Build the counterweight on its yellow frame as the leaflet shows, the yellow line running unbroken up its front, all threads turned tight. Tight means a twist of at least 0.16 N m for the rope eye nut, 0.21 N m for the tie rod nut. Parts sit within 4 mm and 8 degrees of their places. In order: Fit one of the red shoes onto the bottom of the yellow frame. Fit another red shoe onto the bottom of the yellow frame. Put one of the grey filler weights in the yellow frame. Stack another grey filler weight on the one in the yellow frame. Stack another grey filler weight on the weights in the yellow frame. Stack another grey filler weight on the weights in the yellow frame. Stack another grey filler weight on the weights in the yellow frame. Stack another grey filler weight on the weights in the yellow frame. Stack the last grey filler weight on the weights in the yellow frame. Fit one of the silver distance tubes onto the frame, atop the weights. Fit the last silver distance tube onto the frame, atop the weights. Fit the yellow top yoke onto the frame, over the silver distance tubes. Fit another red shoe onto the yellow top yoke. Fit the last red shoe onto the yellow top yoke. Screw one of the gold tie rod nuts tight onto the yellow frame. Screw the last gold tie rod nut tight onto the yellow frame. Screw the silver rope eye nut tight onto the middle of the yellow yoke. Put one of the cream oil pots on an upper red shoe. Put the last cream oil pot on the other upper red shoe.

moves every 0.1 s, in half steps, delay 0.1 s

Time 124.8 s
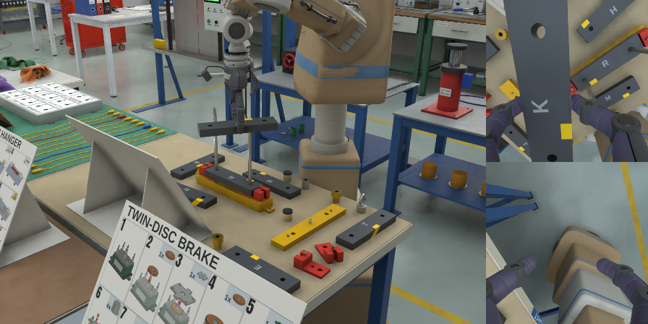C524 R496641730500600500593500536065t500459645i500540646e522544768 L494610569500600500494500600043t500509646i500450647e513522522

L500460559500570500500e476466552
L500466566500572500500e473468560
L500470574498572500500e469468569
L502474578498570500500e469472575
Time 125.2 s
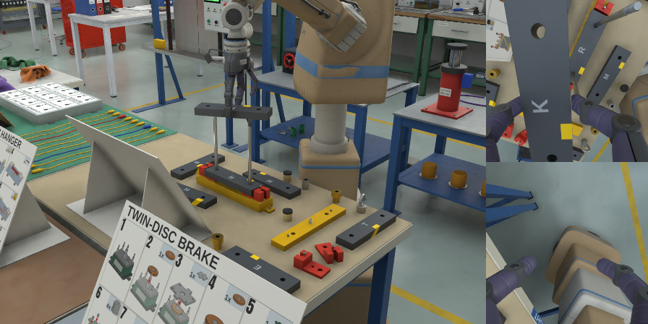C524 R496641730500600500593500536065t500459645i500540646e522544768 L493604582500600500545500589043t500509646i500450647e508516533

L502484574500556500500e472482572
L503494562500540502500e475490560
L504502540500522502500e481500543
L503508515500508502500e487506522
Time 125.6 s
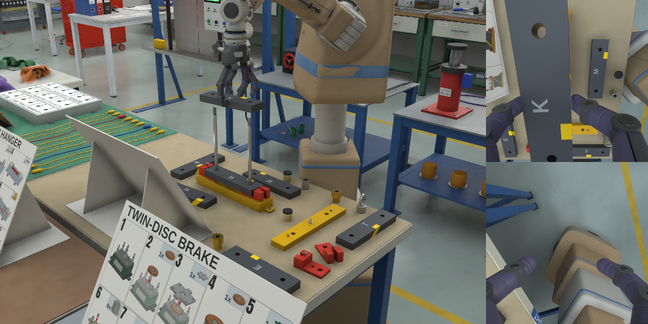C524 R496641730500600500593500536065t500459645i500540646e522544768 L493605596501600500571500571043t500509646i500450647e502514546

L502504500e494504507
L503496497e501498506
Le502498500
hold
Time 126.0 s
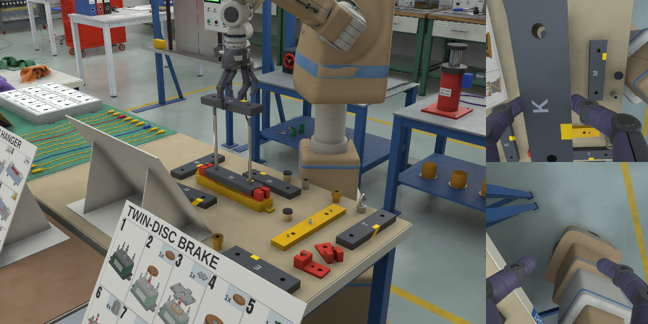C524 R496641730500600500593500536065t500459645i500540646e522544768 L493607596500600500571499570043t500509646i500450647e501515546

hold
hold
hold
L502490498
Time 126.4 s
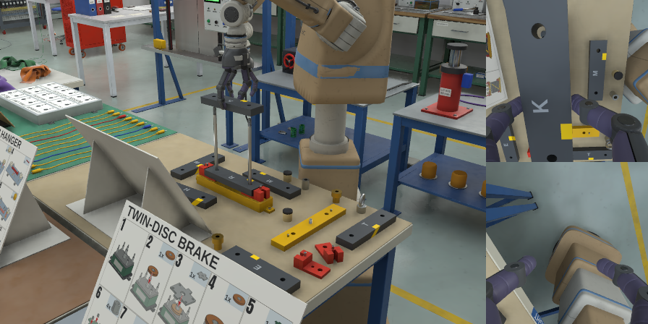C524 R496641730500600500593500536065t500459645i500540646e522544768 L493607596500600500571499571043t500509646i500450647e501515546

L503490497
hold
L502490498497500503500
Lt500472484
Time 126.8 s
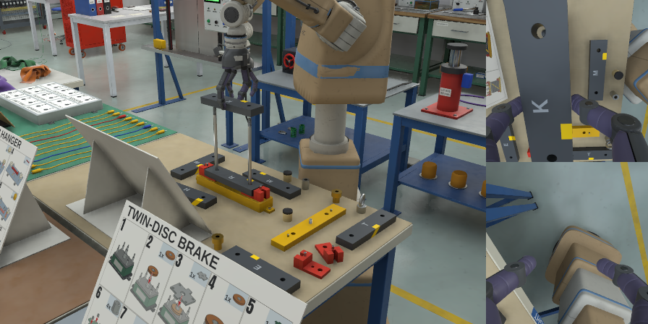C524 R496641730500600500593500536065t500459645i500540646e522544768 L493607595500600500571500571043t500509646i500450647e501515546

hold
L504492499499500504500
L504496499501500506500e502498498
L504500499501500506500
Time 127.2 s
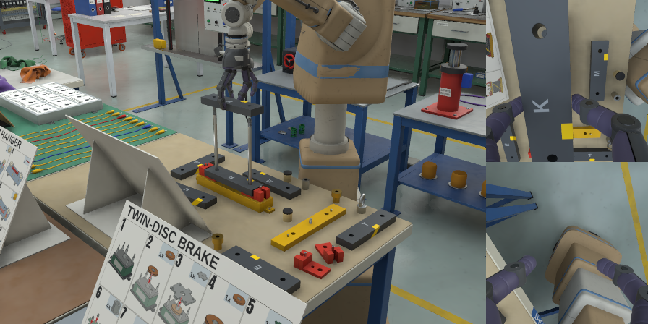C524 R496641730500600500593500536065t500459645i500540646e522544768 L493607596498600500571501571043t500510646i500450647e501515546

L504502499
L504500499
L502494498
hold
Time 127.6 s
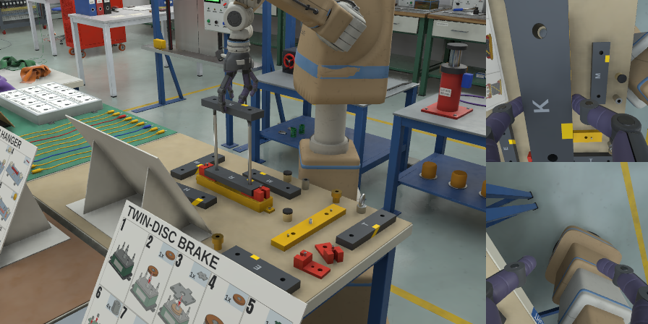C524 R496641730500600500593500536065t500459645i500540646e522544768 L493609596497600501571501571043t500510646i500450647e500516546

hold
hold
L502494498e500498502
L502500498e497502503
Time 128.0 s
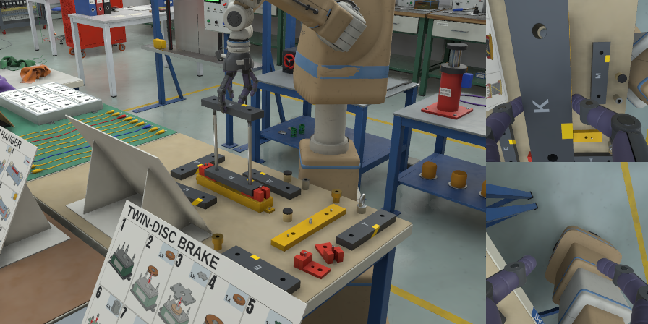C524 R496641730500600500593500536065t500459645i500540646e522544768 L493609595497600501571502571043t500510646i500450647e500517546

L502504498500498502500e495504503
L502502498e495504503
Le499500504
L502492498e501496504
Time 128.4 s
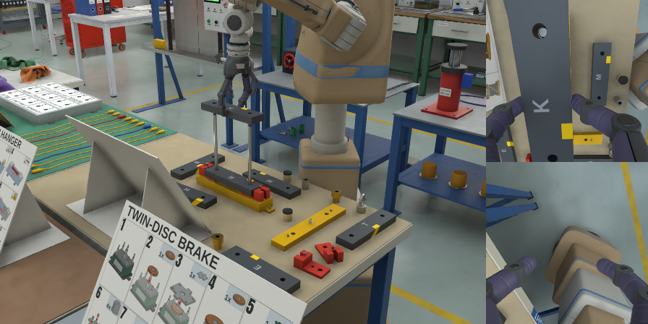C524 R496641730500600500593500536065t500459645i500540646e522544768 L493612595497600501570501571043t500510646i500450647e499518546

Le501496504
Le502496502
hold
hold
L502514500502502502500e491514502
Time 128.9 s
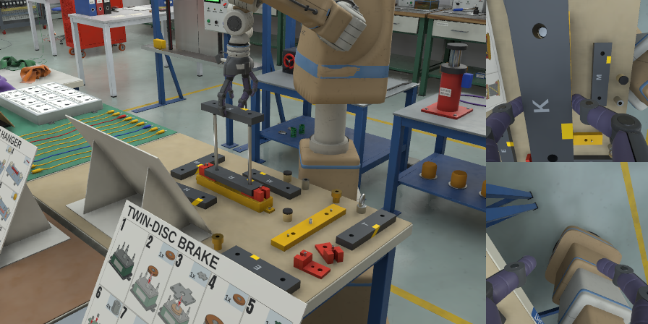C524 R496641730500600500593500536065t500459645i500540646e522544768 L493612595497600501570501571043t500510646i500450647e499518546

L502544498e481534504
L504568499e471548512
L504576499502500502500e470558514
L504580499t500470481e472562514
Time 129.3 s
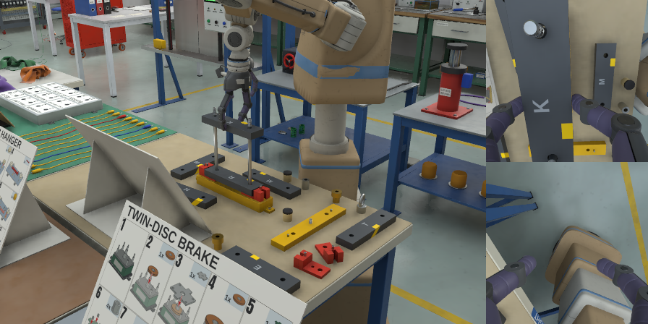C524 R495641730500600500593500536065t500459645i500540646e522544768 L493626595497600503571500571043t500510646i500450647e494528548

L502586498500500502500e474568517
L502584500e478570518
L502582500e483564515
L504572499e488562516
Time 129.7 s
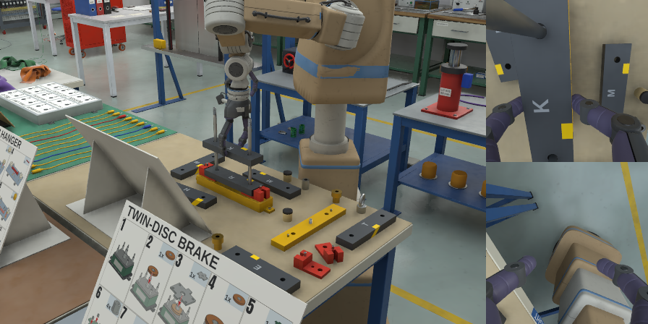C524 R496641730500600500593500536065t500459645i500540646e522544768 L493646595497600503571500571043t500510646i500450647e489544551

L502558498e492554509
L504540499e498534508
Re497498497 L502520500e499518506
L502510498e497508503
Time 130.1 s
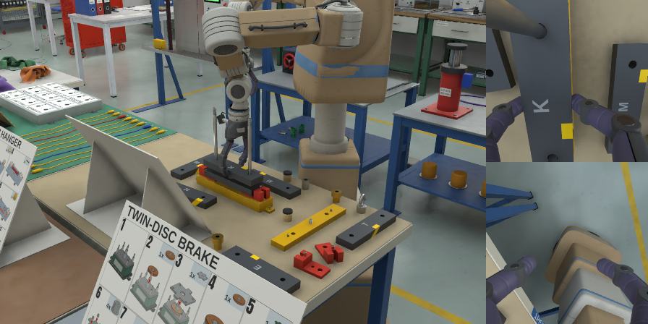C524 R496641730500600500593500536065t500459645i500540646e522543768 L493658595497600503571500571043t500510646i500450647e488553552

L502504498e499504504
L502496500e498498502
Le498494502
L502492498
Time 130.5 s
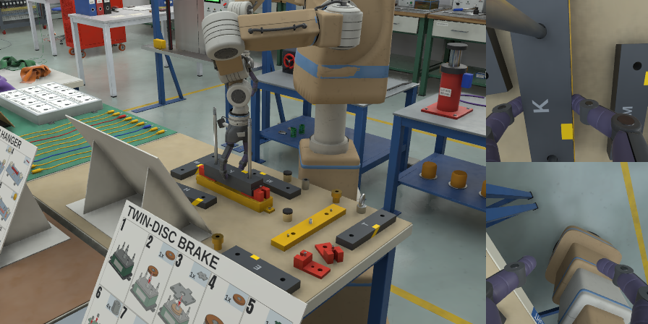C524 R496641730500600500593500536065t500459645i500540646e522543768 L493659595497600503571500571043t500510646i500450647e488555553

hold
Lt500488493i500521499
Lt500514499i500481499
Lt500511498i500478498
Lt500512498i500474495
L502504498500500498500t500504501i500491498
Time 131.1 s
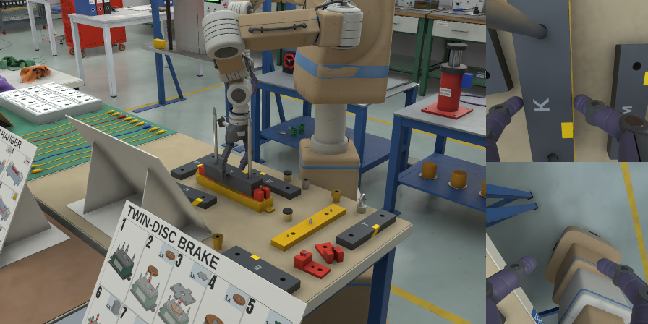C524 R496641730500600500593500536065t500459645i500540646e521543768 L493659595496600503571501571069t500520644i500434647e488554553

Lt500499502i500505501
L502502498500500500500t500496502i500510502
hold
Li500504501
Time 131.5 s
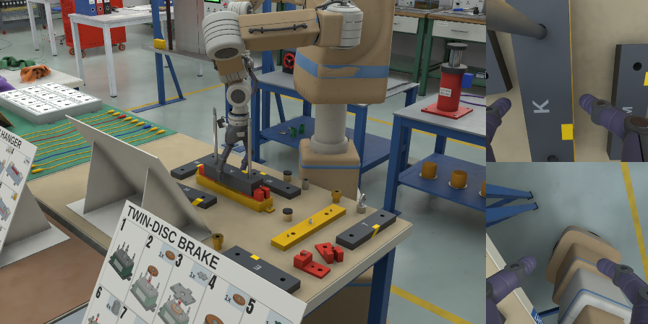C524 R496641730500600500593500536065t500459645i500540646e521544768 L493660596497600503571500571069t500520646i500435646e488555553

hold
hold
R502478498 L502474498
R502460498 L502448498
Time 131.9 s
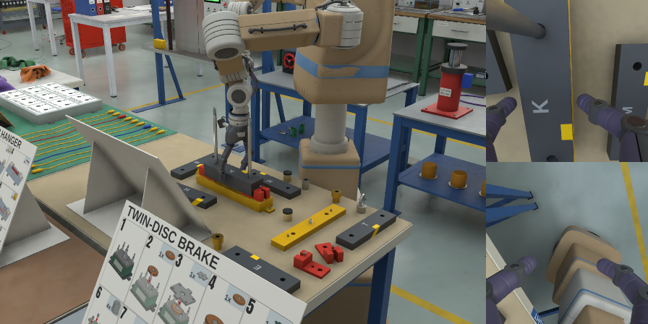C524 R495640730500600500593501536065t500459645i500540646e522543768 L493658596497600503571500571065t500519646i500437647e488554553

R504464499500504500500 L502430498
R502482498500514500500 L501426494
R501506494500534500500 L494426480500498500500
R502524492500554500500 L487434458498494498500e524442454
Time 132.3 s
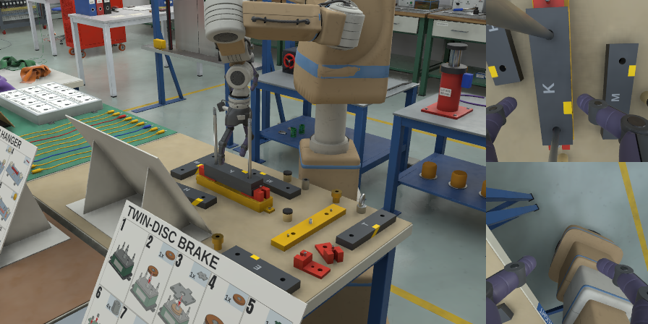C524 R496637730499600500597501524065t500459645i500540646e523541768 L493643594496600503570501571065t500519646i500437647e490542548

R502530490500566498500 L477448427498482498500e537454434
R502528492500570500500 L472462402497470495500
R502526490500570500500 L475480388497464495500e554504401
R502524490500570500500 L484498386497462495500e555526405
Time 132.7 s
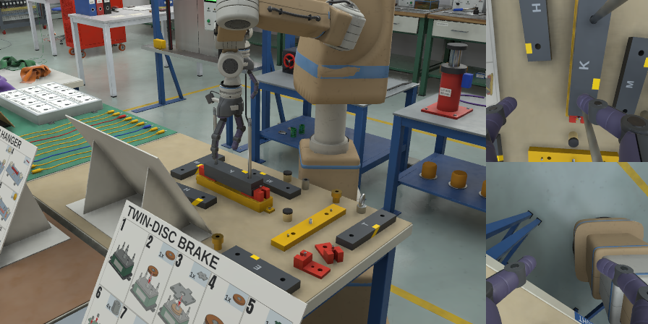C524 R496643728500600500597500475065t500459645i500540646e520546767 L487635576498600501556500583065t500519646i500437647e500536531

R502524492500570500500 L496514395498470498500e554530420
R502524492500570500500 L508524414498484498500e546532440
R501524494500570500500 L512526443498494500500e531534462
R501524494500568500500 L509522469e517528479
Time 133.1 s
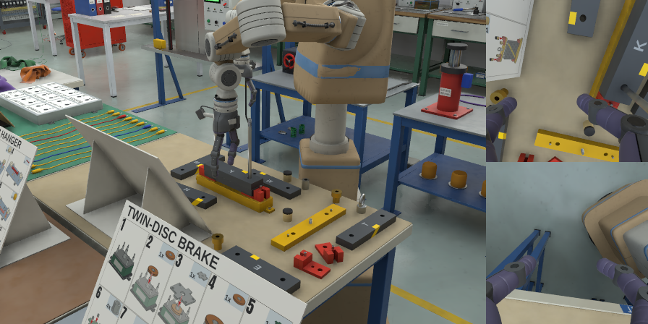C524 R496649727500600500572499431065t500459645i500540646e518550766 L488640557500600501543499590065t500519646i500437647e510543516

R501526494500568500500 L505512487
R501528494500570500500
R501528494500570500500
R501530494500566500500
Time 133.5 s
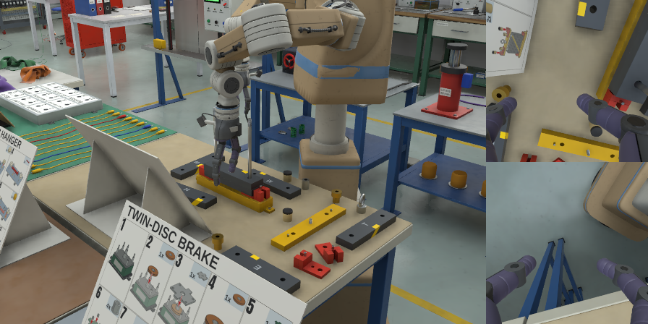C524 R495656725501600500529500404065t500459645i500540646e516555764 L488642555500600500543500590065t500519646i500437647e511545515

R501530496500552500500
R500528498500534500500
R502516500500516500500
hold
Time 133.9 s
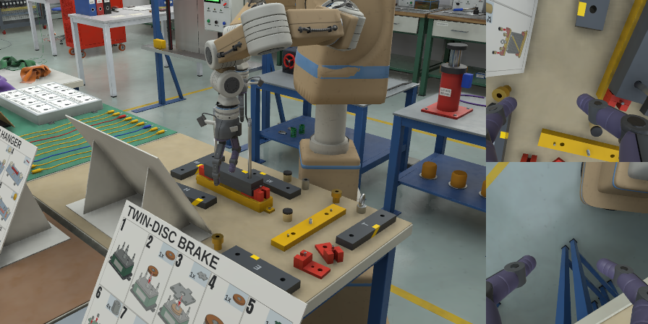C524 R495662725501600500502500400065t500459645i500540646e515560763 L488642556500600500543500590065t500519646i500437647e511545515

R502498500
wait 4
R503498503 L502498502
hold
hold
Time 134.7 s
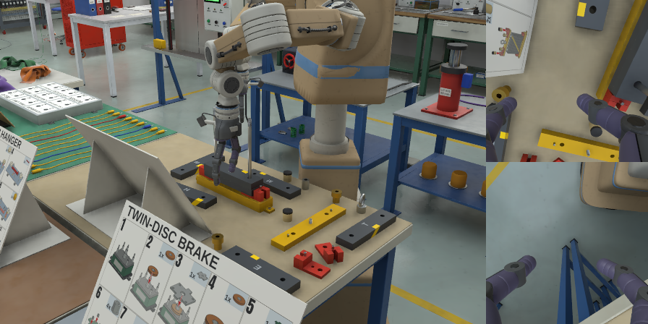C524 R495662725501600500502500400065t500459645i500540646e515560763 L488642556500600500543500590065t500519646i500437647e511545515

hold
B500500502
B500500510
B500500521
B500500532
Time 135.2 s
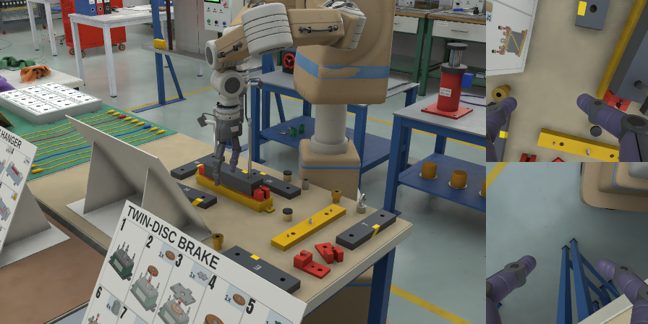C524 R494662724501600500504500400065t500459645i500540646e512560762 L490642554500600500542500591065t500519646i500437647e515545514

B500500542
B499500553
B499501561
R502496500 B500501569
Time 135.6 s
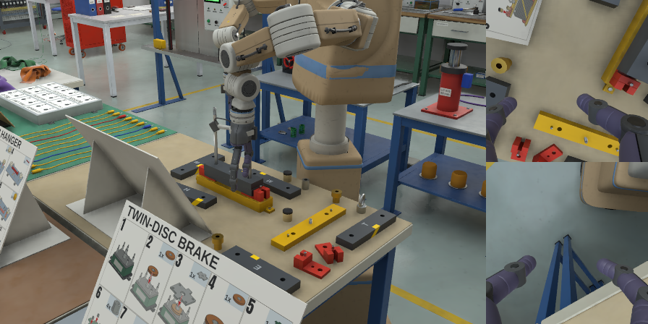C524 R483662713501600500517500401065t500459645i500540646e495560752 L502642545500600500529500596065t500519646i500437647e534545507

B500500574
B499500578
B499501580
B499501583
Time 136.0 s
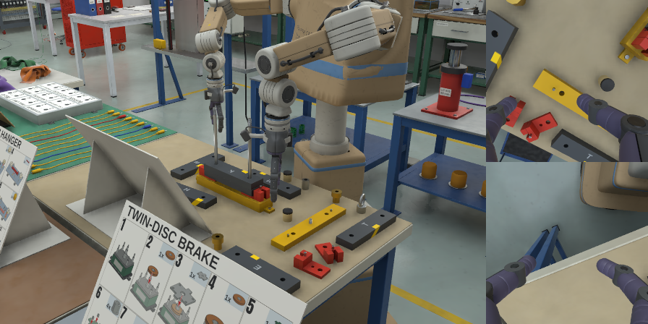C524 R469662693501600500538500407065t500459645i500540646e472560733 L524642533500600500508500600065t500519646i500437647e565545503

B500500582
B500500578
B499501575
L502496502 B499501569
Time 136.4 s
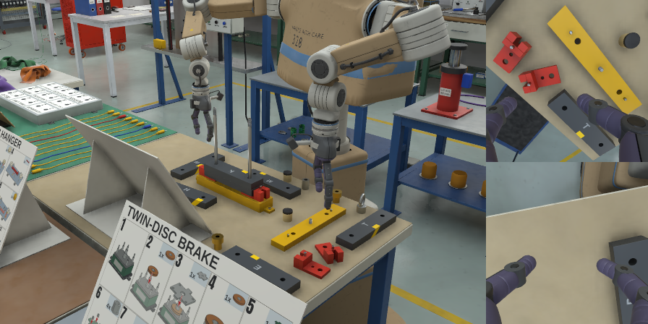C524 R460662668501600501558500419065t500459645i500540646e453560708 L550642525500600500484500599065t500519646i500437647e596545506

B500500562
B500500554
B499500544
B499500533
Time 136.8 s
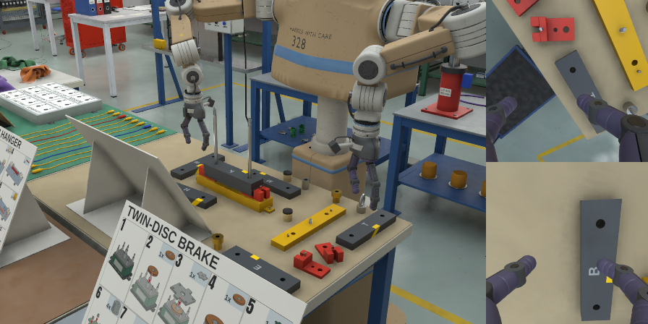C524 R457662649501600501572500430065t500459645i500540646e444560689 L571642524500600500467500595065t500519646i500437647e618545512

B500500522
B500500510
hold
hold
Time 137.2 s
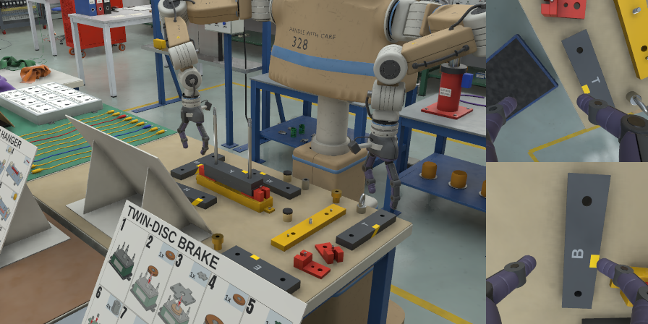C524 R457662643501600501575500434065t500459645i500540646e442560684 L577642524500600500462500593065t500519646i500437647e623545514

hold
hold
Rt500503501i500506501
Rt500518501i500523500
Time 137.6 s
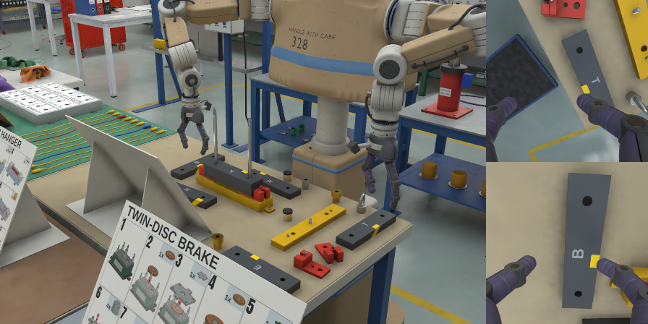C524 R457662643501600501575500434066t500459646i500541647e442560684 L577642524500600500462500593065t500519646i500437647e623545514

Rt500518501
Rt500518500i500515499
hold
hold
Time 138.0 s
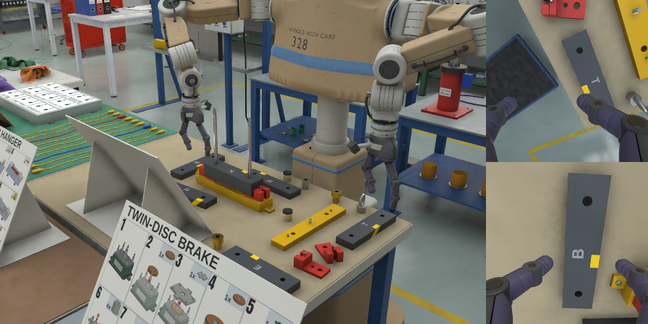C524 R457662643501600501575500434065t500480646i500562647e442560684 L577642524500600500462500593065t500519646i500437647e622545514

hold
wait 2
R500518500500500502500
R499540496
R498546498500502502500
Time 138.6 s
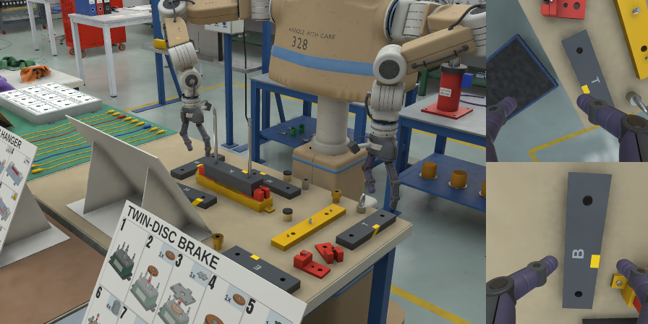C524 R456664643500600501575500434064t500482646i500562646e442562683 L577641524500600500462500593065t500519646i500437647e622545514

R500540500
R502532502
R502522502
R502512502
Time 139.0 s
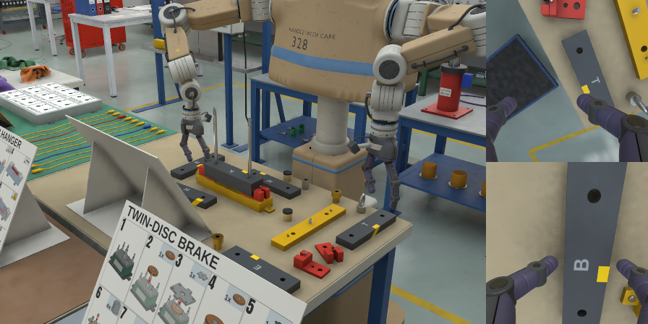C524 R456673643500600501575501433064t500482646i500562646e443567681 L577642524500600500462500593065t500519646i500437647e622545514

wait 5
R502498500
hold
hold
hold
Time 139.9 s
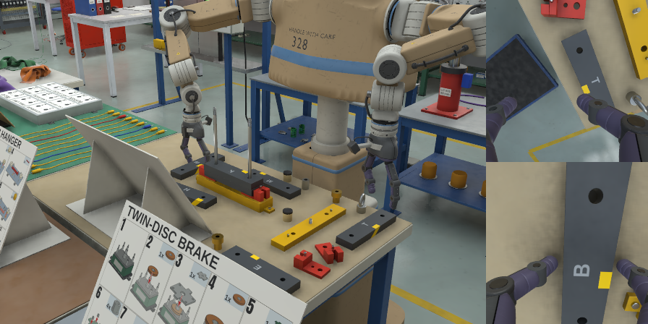C524 R456674643500600501575501433064t500482646i500562646e443568681 L577642524500600500462500593065t500519646i500437647e622545514

Rt500506500i500495500
hold
Rt500506500i500495500
Rt500506500i500494500
Rt500506500i500494500
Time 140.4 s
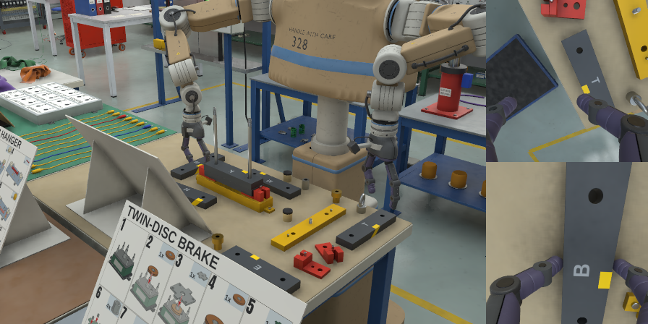C524 R456674643500600501575501433051t500489647i500556646e443568681 L577642524500600500462500593065t500519646i500437647e622545514

Rt500500499i500494500
Ri500499500
Rt500513494i500482500
Rt500525488i500464497
Rt500531482i500451490
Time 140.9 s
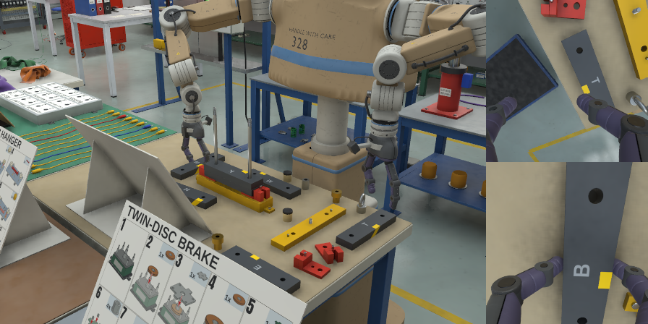C524 R456674643500600501575501433044t500491646i500552646e443568681 L577642524500600500462500593065t500519646i500437647e622545514

R502496500
hold
hold
R502480498i500451490
R503460497
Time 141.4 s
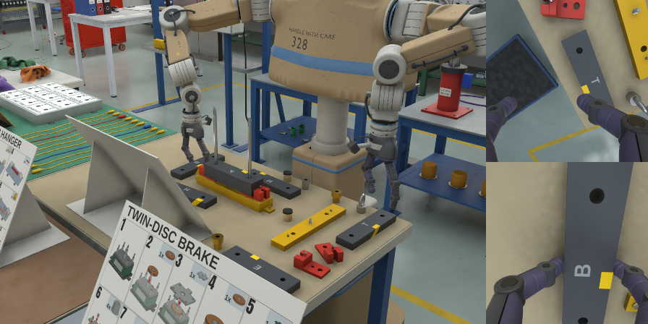C524 R456674643500600501575501433043t500492646i500551646e443568681 L577641524500600500462500593065t500519646i500437647e622545514

R502424492
R499384485e492436507
R496368472498494500500e494424499
R494366462498484500500e500416490
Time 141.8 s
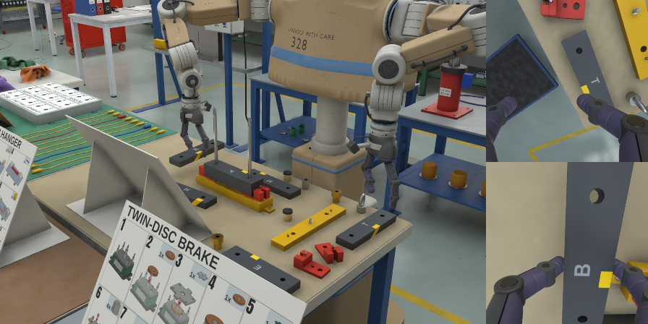C524 R455655640499600501576501435043t500492646i500551647e442556682 L577641524500600500462500593065t500519646i500437647e623545514

R495372456500470498500
R496374450500456498500e511414470
R500376445500444498500e517416461
R502378441500436498500e526408454
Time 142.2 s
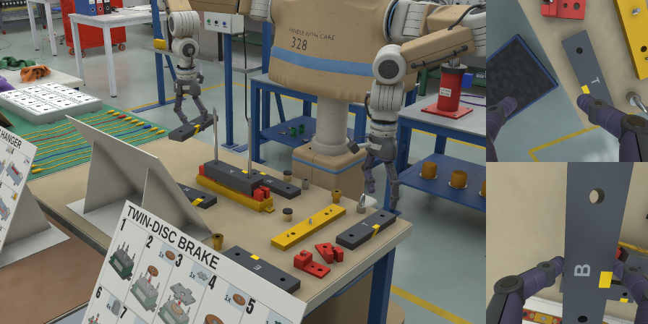C524 R454631630499600501592501460043t500492646i500551647e444539676 L577641524500600500462500593065t500519646i500437647e623545514

R508382436498430498500e535408452
R517388432498426500500e540420449
R532400425498426500500e544434440
R550414421498428498500e556432430
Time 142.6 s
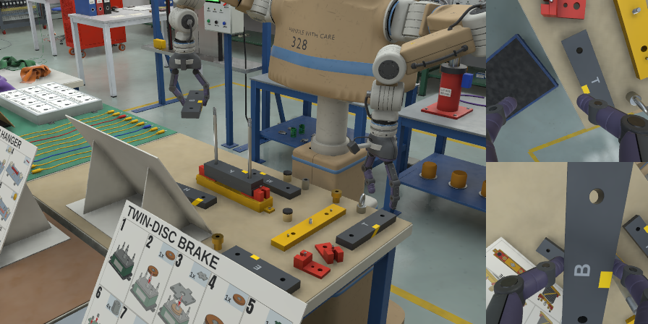C524 R458610615499600501599501512043t500492646i500551647e451523666 L577641524500600500462500593065t500519646i500437647e623545514

R567438418498432498500e562446423
R581456419498434500500e562466419
R589478427500442498500e560484421
R588494433498450498500e557496424
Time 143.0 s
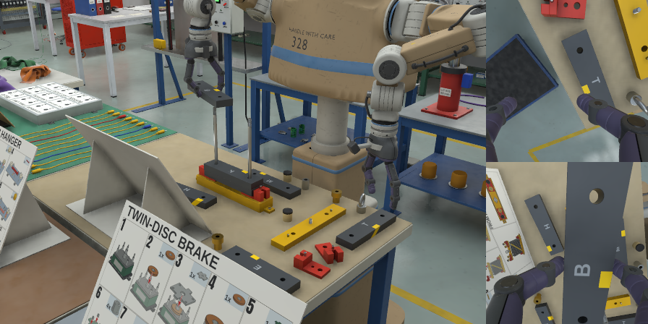C524 R473602598498600501583501556043t500492646i500551647e464514649 L577642524500600500462500593065t500519646i500437647e623545514

R575504447498464498500e549506435
R555506463498478498500
R531510480498490498500
R511510494t500528483i500452489
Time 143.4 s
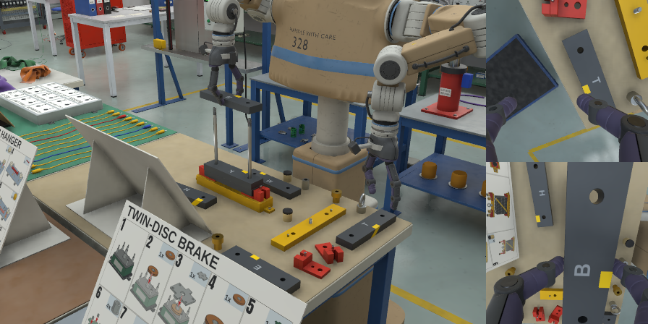C524 R486605588499600500570501571043t500492646i500551647e472516639 L577642524500600500462500593065t500519646i500437647e622545514

R502502502
hold
R501490504
hold
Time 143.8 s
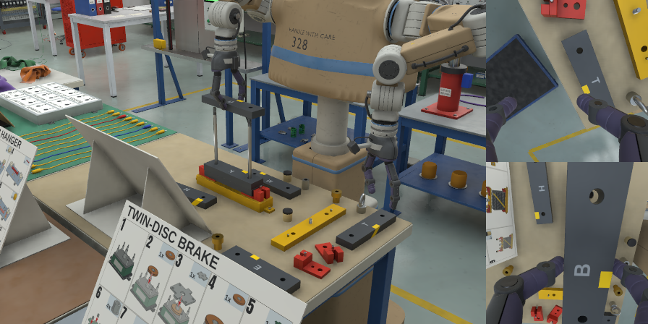C524 R486607588499600499570501571043t500492646i500551647e471517638 L577642524500600500462500593065t500519646i500437647e623545514

R499490504502500498500
hold
R499494506
R498498508
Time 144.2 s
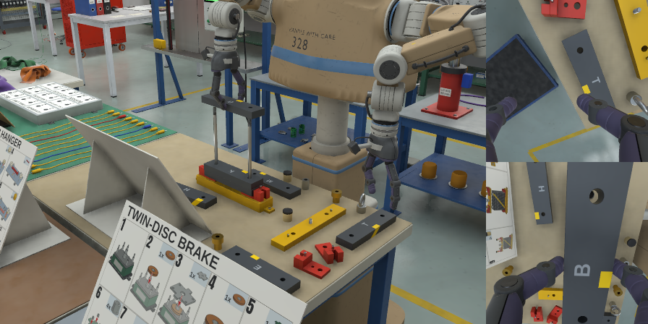C524 R486607588499600500570501571043t500492646i500551647e471517638 L577642524500600500462500593065t500519646i500437647e623545514

R498504508
R499506506
R499506504
R501506504
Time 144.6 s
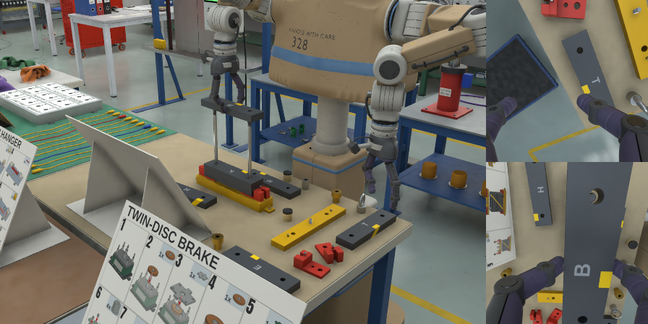C524 R485610588499600500570501571043t500492646i500551647e470519638 L577642524500600500462500593065t500519646i500437647e623545514

R501502504
hold
hold
hold
hold
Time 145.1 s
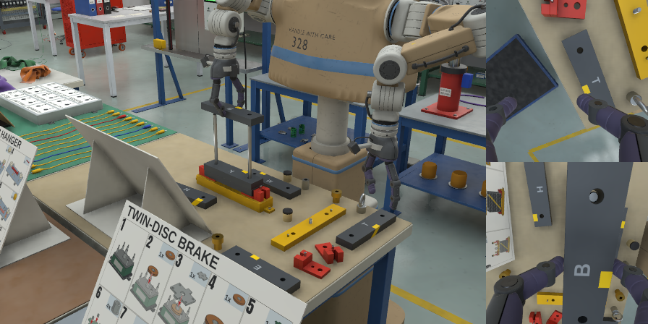C524 R485612588499600500570501571043t500492646i500551647e470520637 L577642524500600500462500593065t500519646i500437647e623545514

hold
R501490506
hold
Rt500527484
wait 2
R501512504501500494500
R502538502502500492500
